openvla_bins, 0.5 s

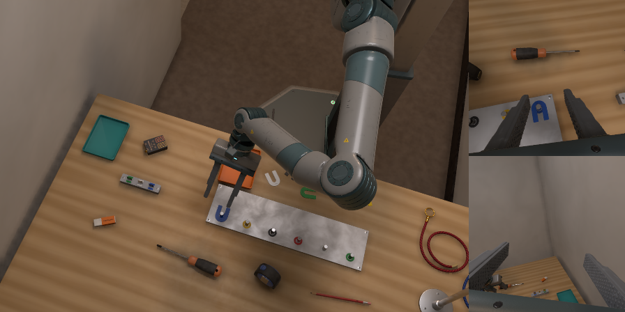R -113 -623 1392, -47 80 -37, -85 -31 42, 128. L -44 117 1502, -33 80 49, -92 -40 3, 58. Camera 1517, 8 -45 -89

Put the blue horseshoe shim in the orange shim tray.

128 128 128 128 128 128 255 135 140 152 131 133 115 116
